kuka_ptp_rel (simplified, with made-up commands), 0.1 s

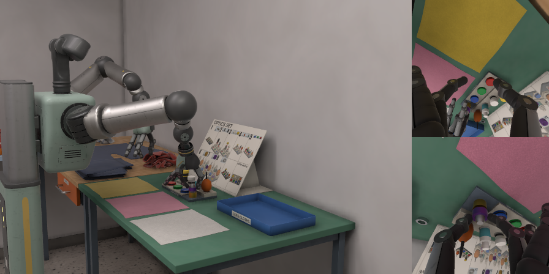R joints 112 53 -114 125 -61 -4 30, 501 -187 64, 27 21 -94, -64 77 -2, 27, tips 0 -24 150, 23 103 128, 0 21 149, -23 91 138. L joints 125 27 -105 125 -69 23 39, 414 67 156, 5 -7 -100, 87 50 0, 48, tips 0 33 145, 23 -102 129, 0 -32 147, -23 -103 129. Torso joints 625. Base. Camera -375 -1784 566, 50 85 -17, 86 -51 0

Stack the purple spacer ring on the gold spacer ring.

R: PTP_REL {A1 -0.17, A2 -0.04, A3 -0.03, A4 -0.06, A5 0.10, A6 -0.14, A7 -0.06}
R: GRIP(12.4)
L: GRIP(47.1)
